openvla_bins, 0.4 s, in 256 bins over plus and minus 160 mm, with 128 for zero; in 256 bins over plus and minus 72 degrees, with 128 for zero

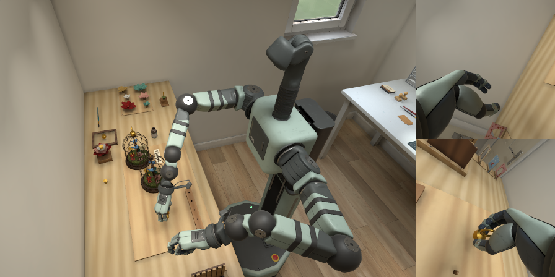R -177 324 1127, -3 70 71, -29 67 -68, 18, tips 13 23 104, 20 54 105, 5 53 105, -9 36 47. L -83 335 804, -42 73 53, 90 29 32, 32, tips 12 -17 104, 20 -62 105, 6 -62 105, -8 -33 55. Base. Camera 1113, 4 -70 -71

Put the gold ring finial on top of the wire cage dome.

109 62 134 130 98 98 8 129 129 127 128 127 128 128 127 128 128 128 128 128 128 128 128 128 128 102 128 128 128 128 128 128 128 128 128 128 128 128 128 128 128
